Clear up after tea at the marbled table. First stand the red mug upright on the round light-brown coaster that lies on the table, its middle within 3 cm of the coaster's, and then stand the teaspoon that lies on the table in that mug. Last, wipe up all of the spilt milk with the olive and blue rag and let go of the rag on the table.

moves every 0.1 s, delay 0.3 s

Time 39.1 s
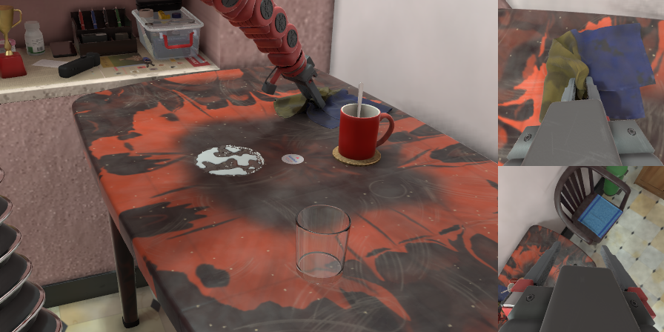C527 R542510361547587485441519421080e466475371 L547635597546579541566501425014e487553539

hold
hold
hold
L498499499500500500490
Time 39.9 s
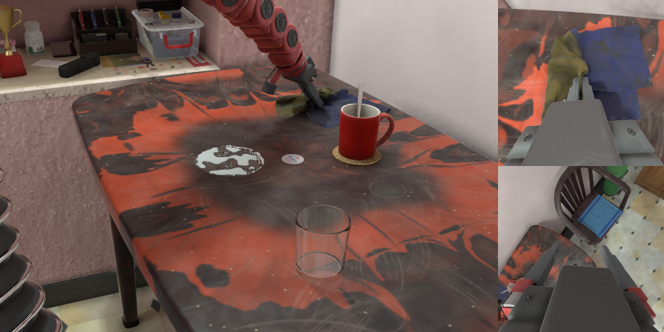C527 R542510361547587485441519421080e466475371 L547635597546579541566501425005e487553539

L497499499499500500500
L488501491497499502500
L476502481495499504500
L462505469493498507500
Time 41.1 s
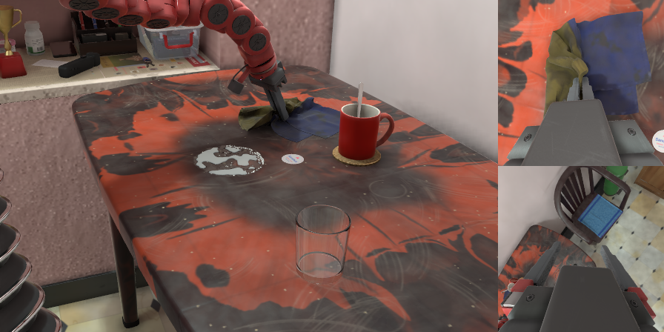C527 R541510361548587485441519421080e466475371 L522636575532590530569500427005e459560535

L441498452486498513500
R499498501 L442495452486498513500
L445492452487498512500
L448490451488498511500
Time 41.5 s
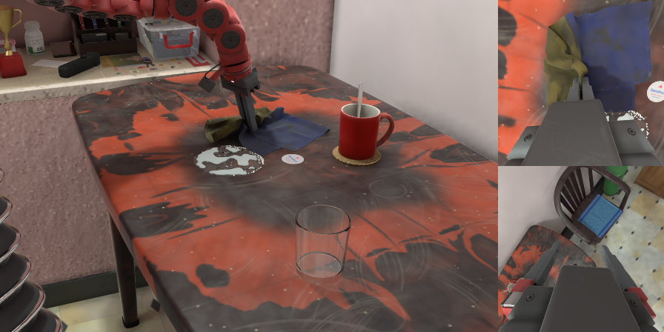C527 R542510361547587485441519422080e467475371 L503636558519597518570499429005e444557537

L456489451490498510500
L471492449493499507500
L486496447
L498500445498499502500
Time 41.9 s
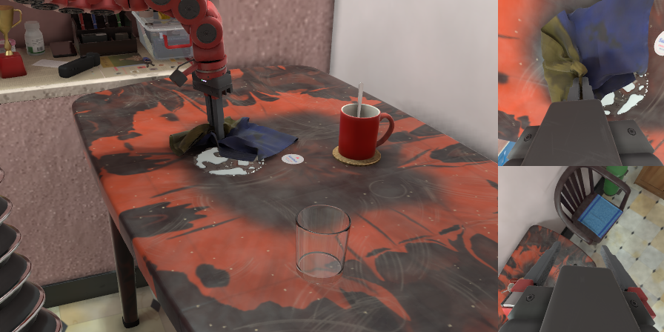C527 R542510361547587485441519421080e467475371 L487634544507600506572499430005e433554537

L503501444
L505501444
L507501448499500500500
L512501466
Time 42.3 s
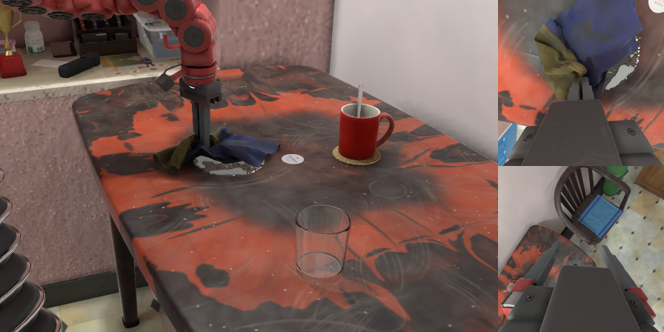C527 R542510361547587485441519421080e467475371 L480633524501600501573500431005e430555532

L515502489
L512502517
L503502537
L496502550
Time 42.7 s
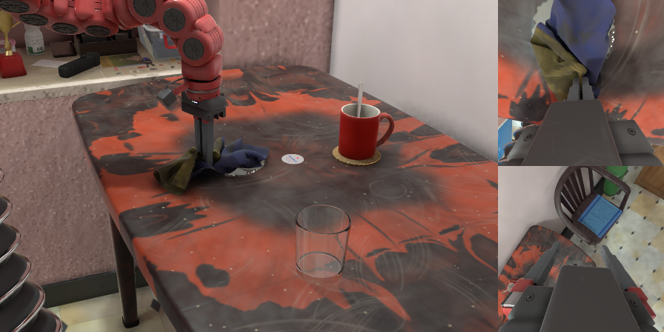C527 R542510361548587485441519421080e466475371 L482633509500600500573500432005e435560524

L493502554
L493502555
L495502553
L502502547
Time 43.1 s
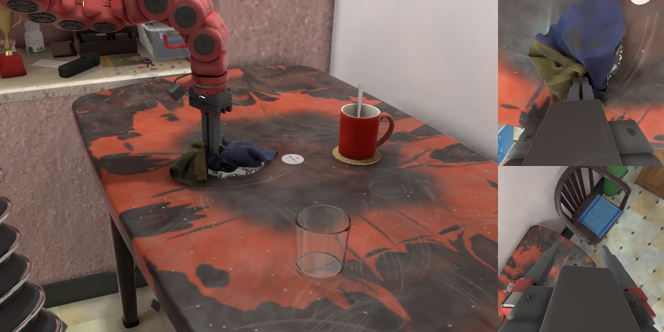C527 R542510361548587485441519421080e466475371 L485634518500600499573499431005e436559528

L509504535
L513504505
L511503476
L509500454
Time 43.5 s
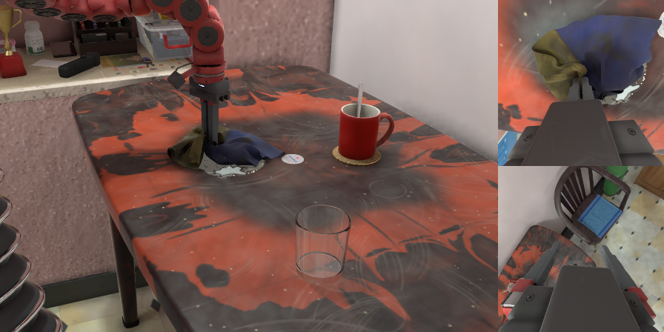C527 R542510361548587485441519421080e466475371 L484635538500600499573499431005e434557535

L507497445
L506494445
L506493444
L506493446
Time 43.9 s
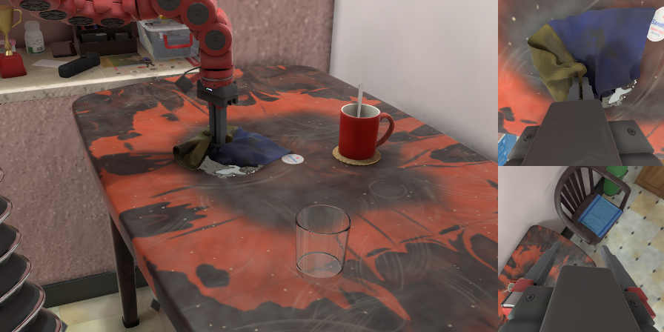C527 R542510361547587485441519421080e467475371 L488636531501600501573500432005e438558533

L507494448
L513496464
L518498484
L514500512
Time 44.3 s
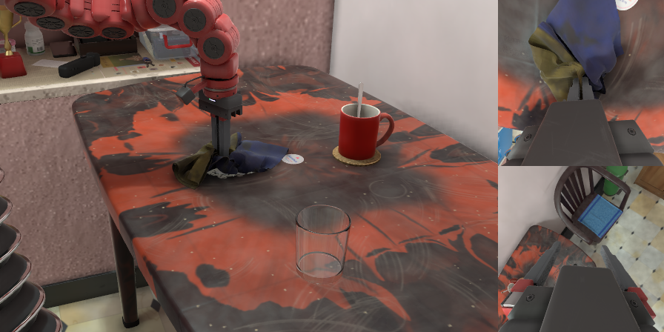C527 R542510361547587485441519421080e466475371 L490634513500600500573500431005e441562525

L504502534
L496503549
L493502554
R498499500 L493502555
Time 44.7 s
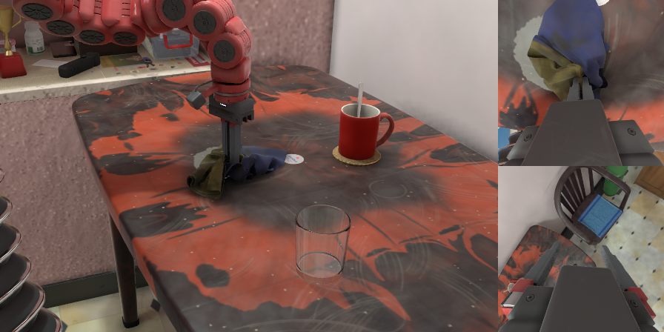C527 R542510361548587485441519421080e466475371 L495634508500600500573500432005e447563521

L493502554
L494502554
L496502551
L504503534
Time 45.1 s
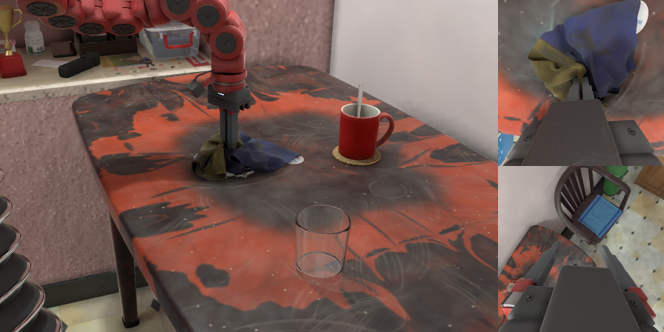C527 R541510361548587485441519421080e466475371 L493635526500600499573499432005e444561528

L513503511
L515504482
L513502461
L509499448
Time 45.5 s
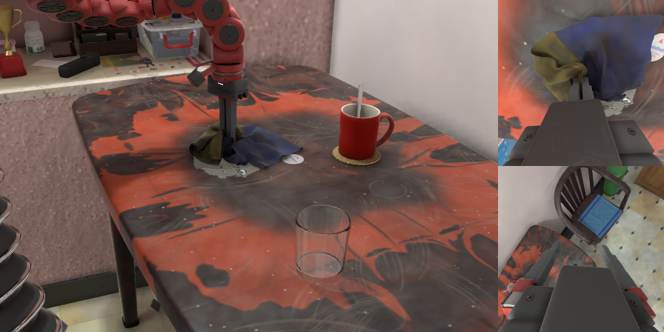C527 R542510361548587485441519421080e466475371 L493636541500600499573499432005e444559535

L507496443
L507494444
L506493444
L506494446
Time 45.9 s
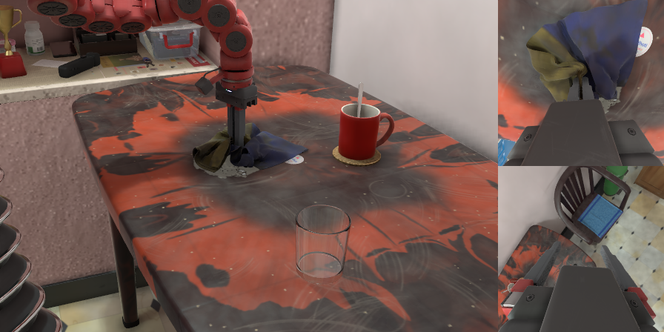C527 R542510361547587485441519421080e467475371 L497636530500600501573500432005e448560531

L507494449
L505496464
L502497481
hold
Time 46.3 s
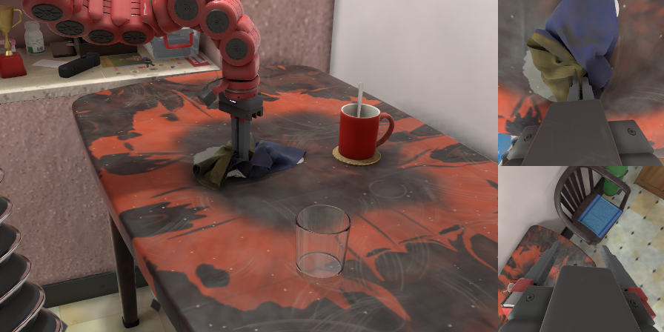C527 R542510361548587485441519421080e466475371 L500634511501600500573500431005e450563522

hold
hold
hold
hold
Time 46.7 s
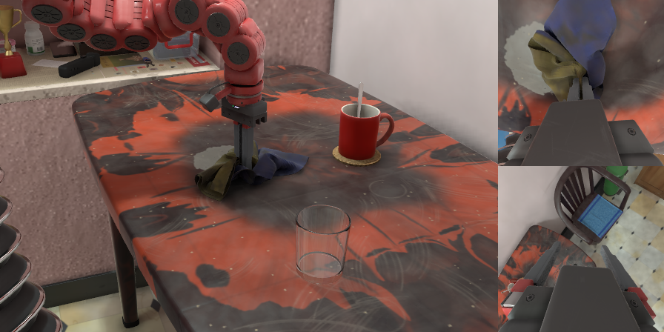C527 R542510361548587485441519421080e466475371 L501634505500600500573500432005e453565517

hold
L504500505
L511501514
L512502528
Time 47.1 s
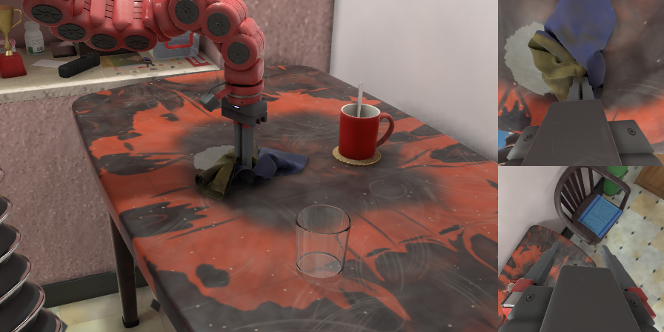C527 R542510361548587485441519421080e466475371 L501634505500600500573500432005e453565517

L505502541
L497502550
L493502553
L493502554
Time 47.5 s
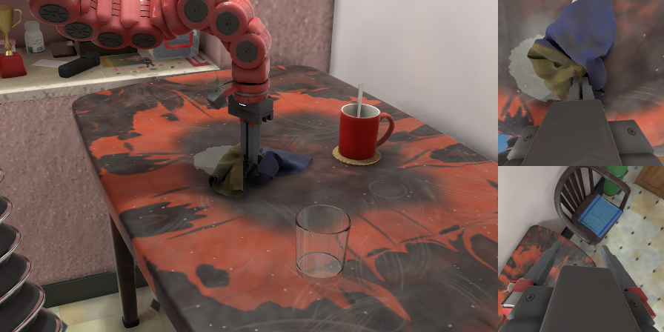C527 R542510361548587485441519421080e466475371 L504635510500600499573499431005e455564519

L494502554
L497502551
L500503549
L507502526
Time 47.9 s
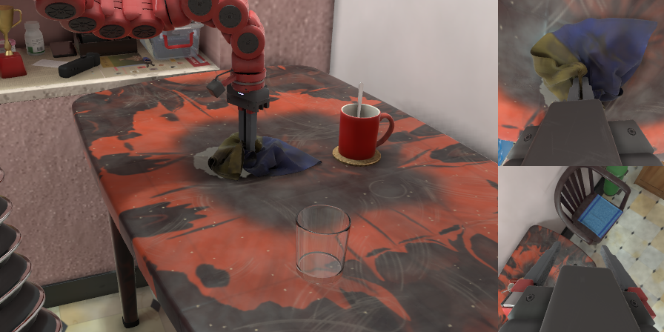C527 R542510361548587485441519421080e466475371 L503635526500600499573499432005e453562527

L512503495
L514503466
L512500449
L510497444
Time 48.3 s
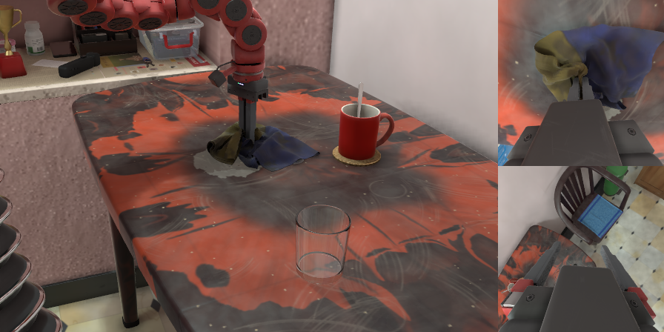C527 R542510361548587485441519421080e466475371 L503636541500600499573499432005e455559533

L508494444
L507493444
L507493446
L510495467
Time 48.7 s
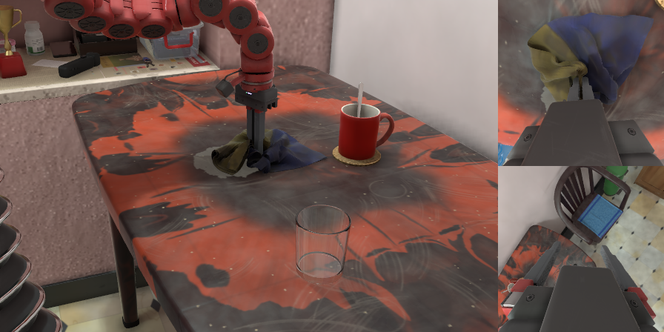C527 R542510361547587485441519421080e467475371 L507636527500600500573500432005e457562527

L514498498
L512500529
L505502546
L498502553
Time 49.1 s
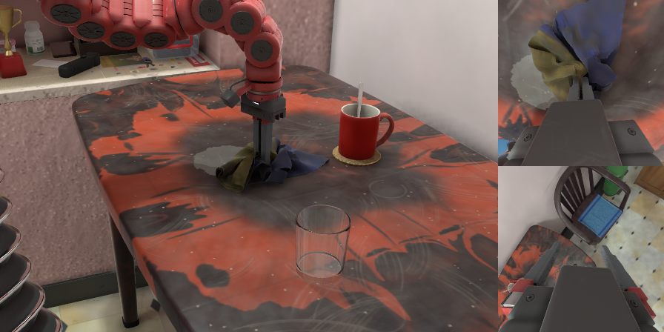C527 R542510361548587485441519421080e466475371 L511634511500600500573500432005e461564518

L494502555
L490503554
L488502554
L486502553
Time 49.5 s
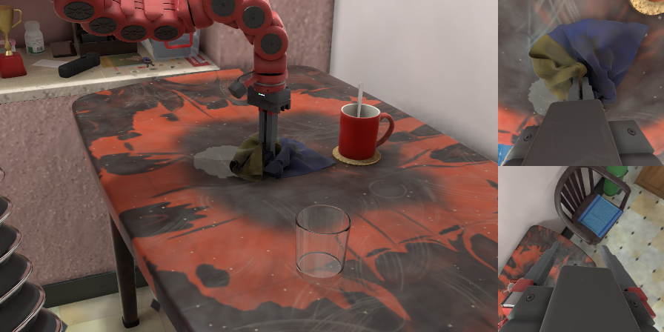C527 R542510361548587485441519421080e466475371 L513635526500600499573499431005e463562523

L484502552
L482503552
L480504552
L479505551
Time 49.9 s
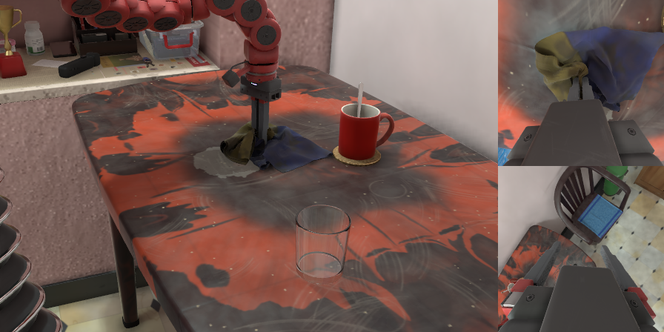C527 R542510361548587485441519421080e466475371 L509636543500600499573499431005e461559531

L478506551
L479506553
L479506553
L479507553
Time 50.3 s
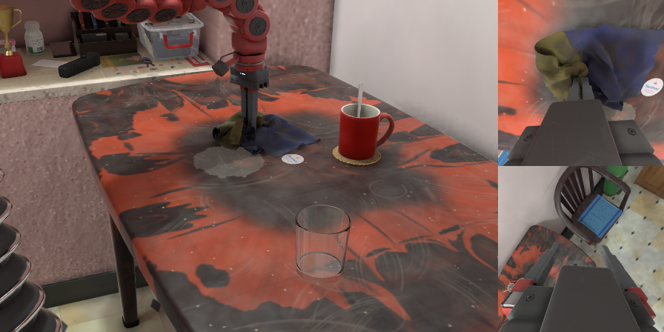C527 R541510361548587485441519421080e466475371 L503637560501600498573498431005e460557538

L478507552
L480508546
L483508536
L488508525
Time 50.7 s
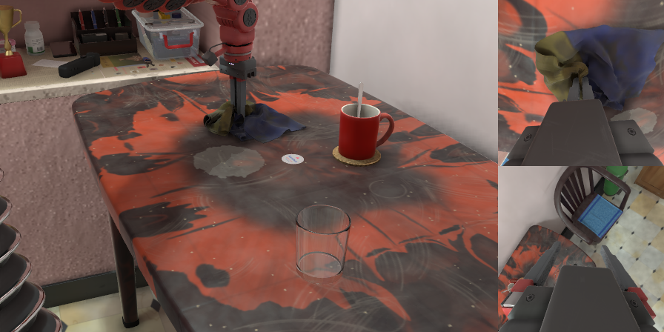C527 R541510361548587485441519421080e466475371 L497637578502600498573498432005e463553544

L493507514
hold
hold
hold
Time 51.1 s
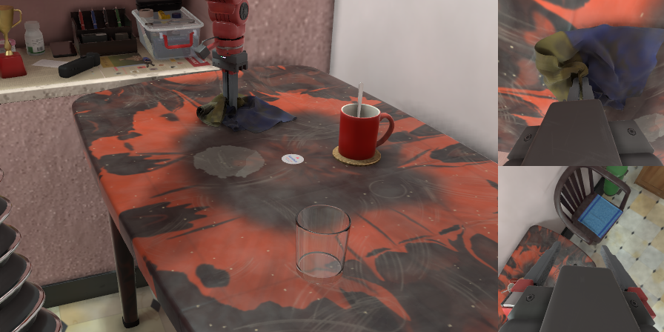C527 R541510361548587485441519422080e466475371 L493637589501600499573498432005e470547551

hold
L500501501500500500540
L499503501500500500540
L498505501500500500540
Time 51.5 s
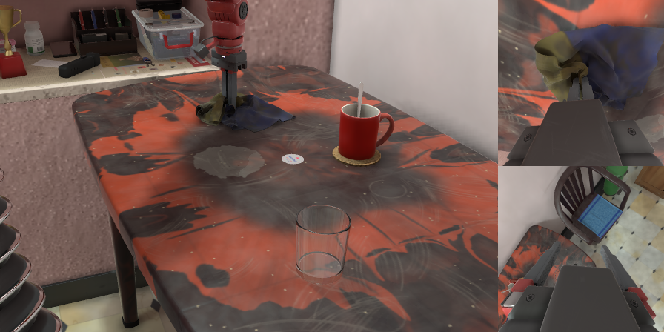C527 R541510361548587485441519421080e466475371 L492637590501600499573499431005e471547552

L497504500501500501536
L497503500
L498501500
L498498500
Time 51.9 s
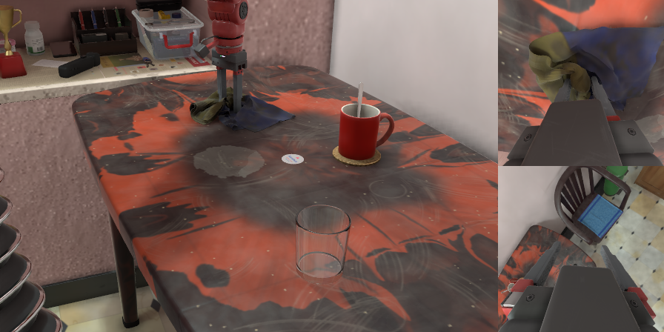C527 R542510361548587485441519421080e466475371 L492637591501600499573499431045e471547552

L497488498
L497475496
L496458494
L495446492
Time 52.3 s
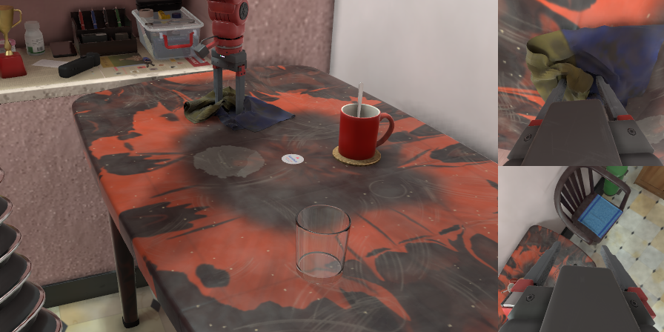C527 R542510361547587485441519421080e466475371 L492637591500600500573500431059e470547551

L496440491e467477505
L496444490e467480510
L495456491e473487512
L495468493e482492510
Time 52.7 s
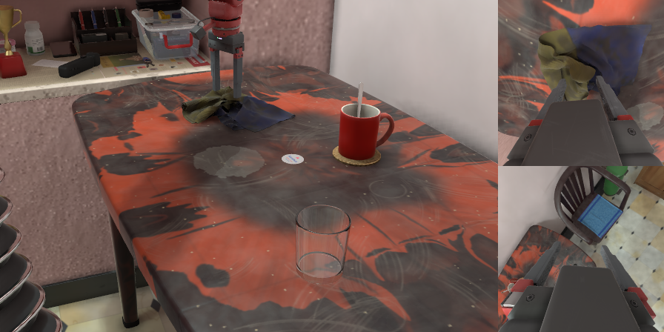C527 R542510361547587485441519421080e466475371 L490623589500600501573500432060e463544550

L497482495
L498491498
hold
R498499500 L498499499
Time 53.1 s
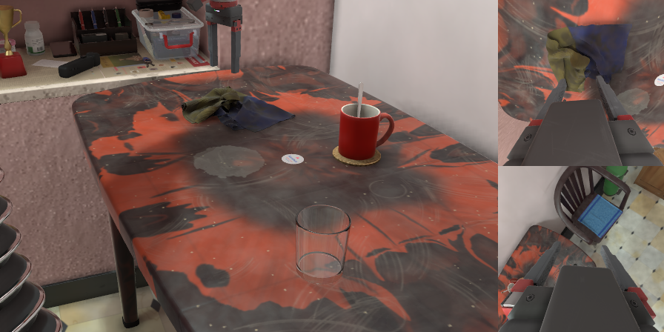C527 R541510361547587485441519422080e466475371 L489609587500600501573500431060e453538553

hold
L499499499
hold
hold
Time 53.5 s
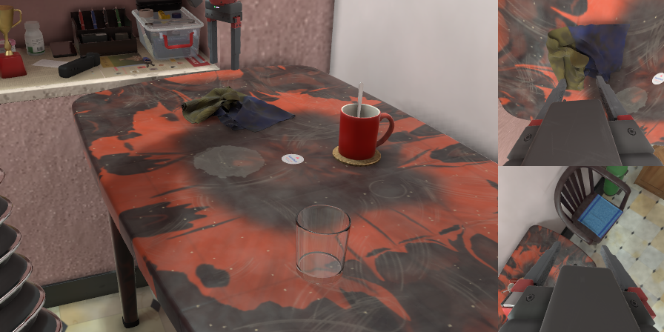C527 R542510361548587485441519421080e467475371 L489608586500600500573500431060e452537554

R499499500
hold
hold
hold
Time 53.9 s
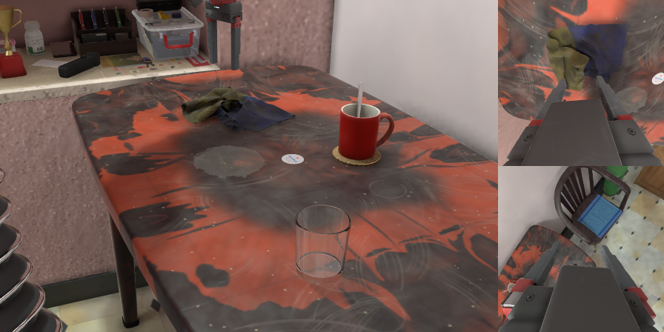C527 R542510361547587485441519421080e467475371 L489608586500600500573500431060e452537554

hold
R498499499
hold
hold
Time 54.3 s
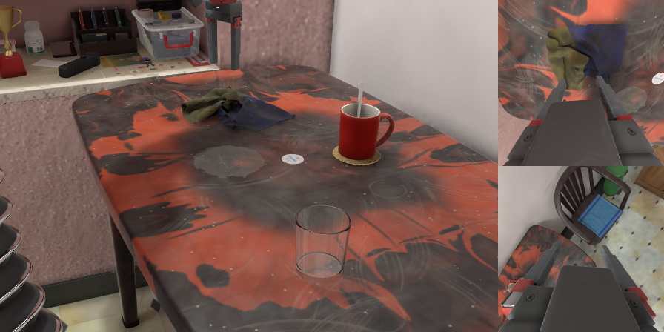C527 R542510361547587485441519421080e467475371 L489608586500600500573500431060e452537554

hold
hold
hold
hold
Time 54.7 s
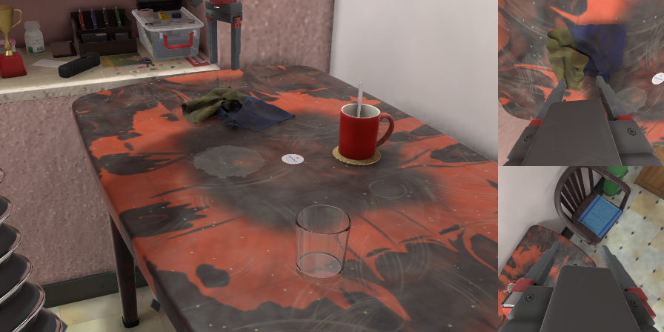C527 R542510361547587485441519421080e467475371 L489608586500600500573500431060e452537554

done
